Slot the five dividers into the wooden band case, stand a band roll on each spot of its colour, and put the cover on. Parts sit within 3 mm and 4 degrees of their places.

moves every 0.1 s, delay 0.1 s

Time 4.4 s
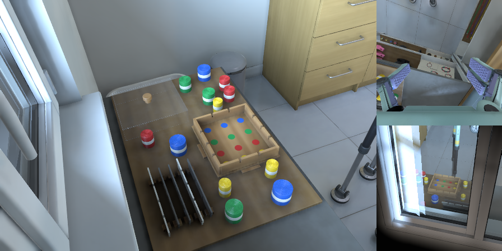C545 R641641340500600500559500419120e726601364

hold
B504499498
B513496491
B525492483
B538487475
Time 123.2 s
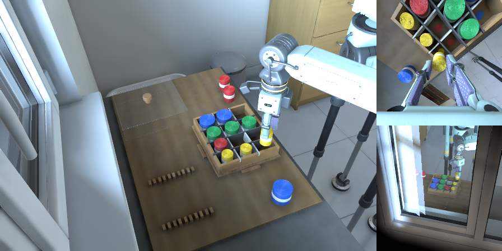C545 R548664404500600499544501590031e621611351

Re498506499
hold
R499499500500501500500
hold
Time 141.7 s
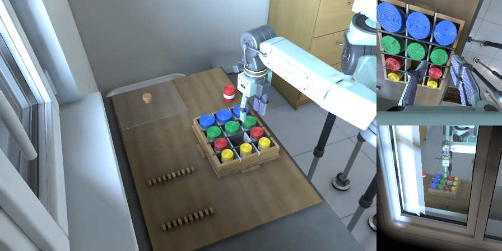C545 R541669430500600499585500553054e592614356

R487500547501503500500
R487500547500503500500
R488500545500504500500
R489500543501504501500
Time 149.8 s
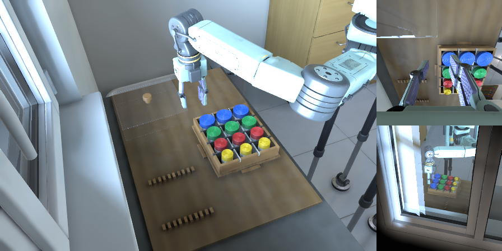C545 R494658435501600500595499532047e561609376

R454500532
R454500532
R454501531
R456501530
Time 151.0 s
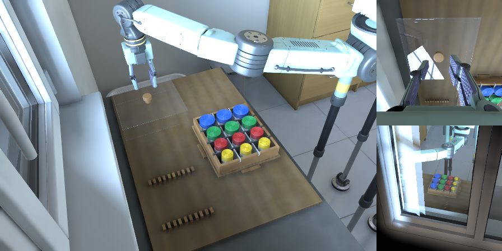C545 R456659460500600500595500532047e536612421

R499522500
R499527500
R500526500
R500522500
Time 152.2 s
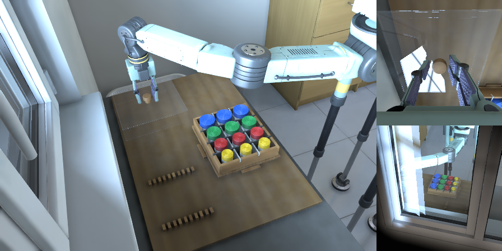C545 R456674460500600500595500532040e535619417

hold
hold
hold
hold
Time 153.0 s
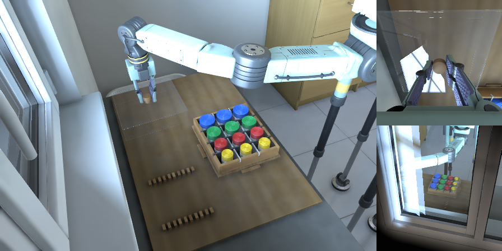C545 R456674460500600500595500532030e535619417

R501462500500499500500
R503459498500497500500
R512467493500489500500
R523476486500481500500
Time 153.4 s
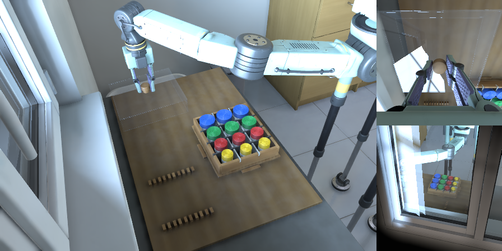C545 R456660460500600500594500534030e536613420

R533487479500477500500
R540495476500475500500
R542499475501474499500
R542499475501474499500
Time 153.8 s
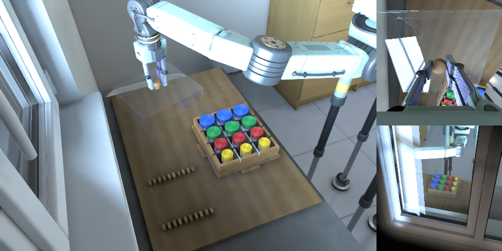C545 R470654452499600499578502563030e544607402

R544499474500473499500
R544499474500473499500e530495461
R544500474501473498500e532495464
R543500474501473499500
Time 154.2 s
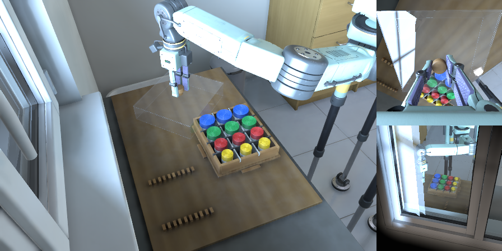C545 R488653442498600499547501588030e557604384

R542499476500474499500
R542499476500474499500
R543500474500474499500e538501472
R542499475501475499500e537510472
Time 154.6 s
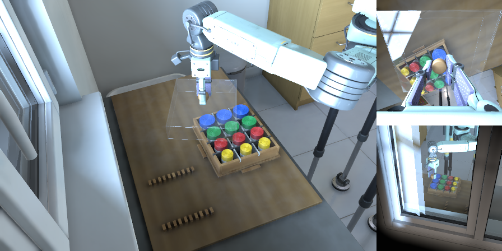C545 R507654432499600500508501600030e574599370

R539501477501476499500e537506477
R534503480500479499500e535500483
R523509487500488499500
R512513493
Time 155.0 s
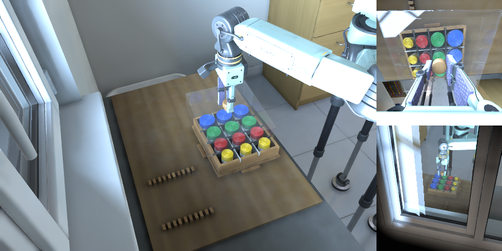C545 R524654422499600500472500596030e590601360

R504510497
hold
hold
hold
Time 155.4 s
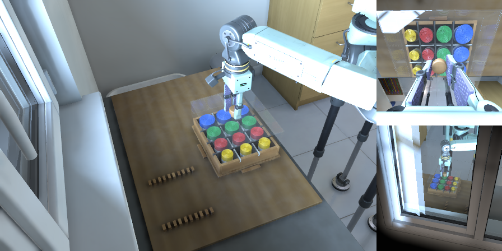C545 R527658420500600500469500595030e593603359

R500500500
R500502500500499500500
R501503500500498500500
R501504500
R500504500
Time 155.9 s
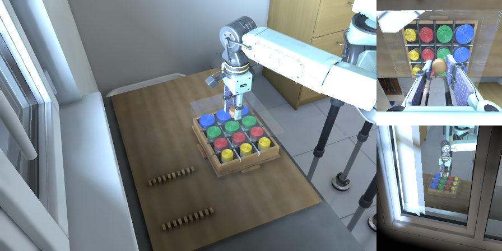C545 R527660420500600500468500595030e594603359

R500504500
R500504500
R500504500
R500504500
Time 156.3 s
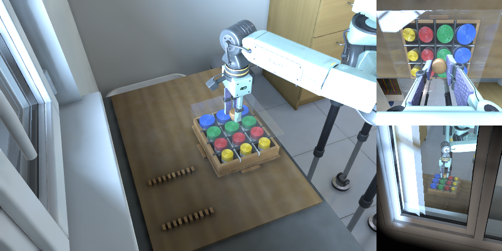C545 R527662420500600500468500595030e593604358

R500504500
R500504500
R500504500
R500504500
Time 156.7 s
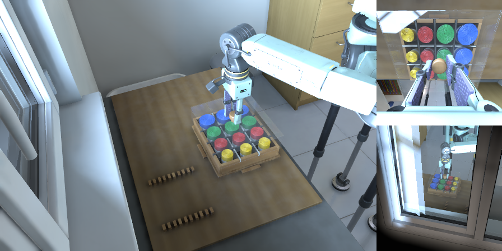C545 R527664420500600500468500595030e593605358

R500504500
R500504500
R500504500
R500504500
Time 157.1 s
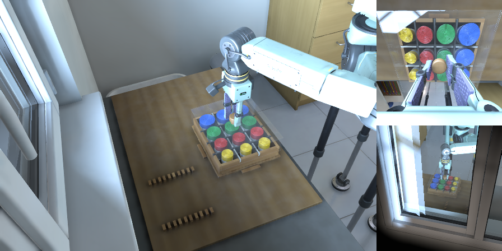C545 R527666420500600500468500595030e593606358

R500504500
R500504500
R500504500
R500504500
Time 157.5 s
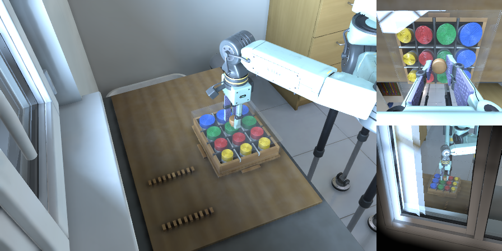C545 R527669420500600500468500595030e593607357

R500504500
R501505500
R501504500
R500503500
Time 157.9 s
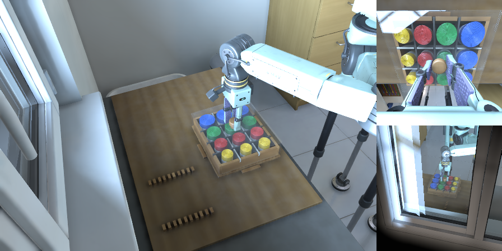C545 R527671420500600500468500595030e593608357

hold
R500501500
hold
hold
R500499500
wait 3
R500500500500500500516
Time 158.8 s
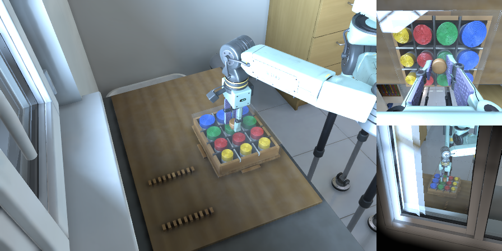C545 R527672420500600500468500595030e593608357

hold
hold
hold
hold
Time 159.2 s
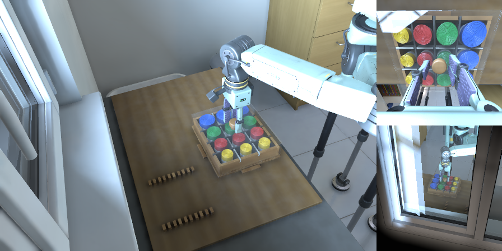C545 R527672420500600500468500595046e592608357

hold
R500496500500500500504
R500487500
R500476500500500500524
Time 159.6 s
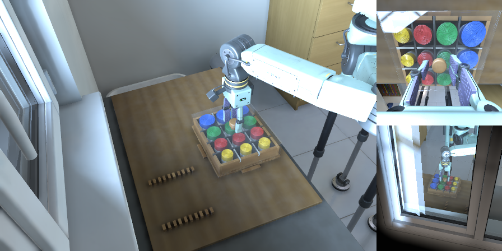C545 R527670420500600500468500595047e593608357

R502467500
R507463501
R516462503
R521464504
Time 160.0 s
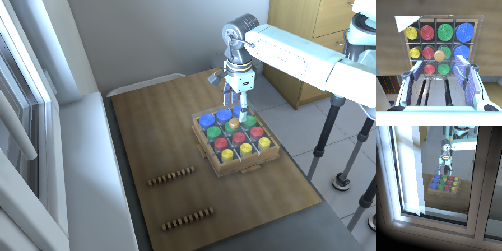C545 R529656420499600500468500595070e595602359

R520472504
R515482502
R507492501
hold
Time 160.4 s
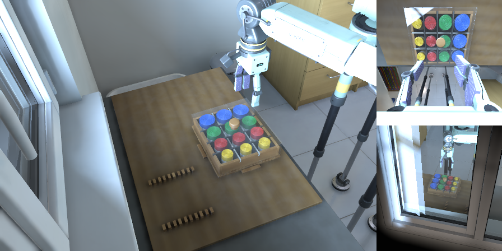C545 R537645422499600500468500595070e601596359

hold
hold
hold
hold
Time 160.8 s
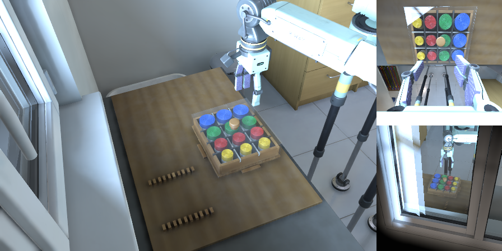C545 R537645422500600500468500595070e601596359

hold
hold
hold
hold
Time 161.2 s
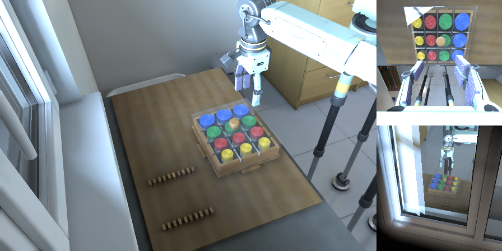C545 R537645422500600500468500595070e601596359

hold
hold
hold
hold
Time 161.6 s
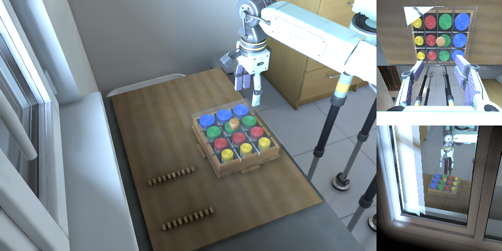C545 R537645422500600500468500595070e601596359

done
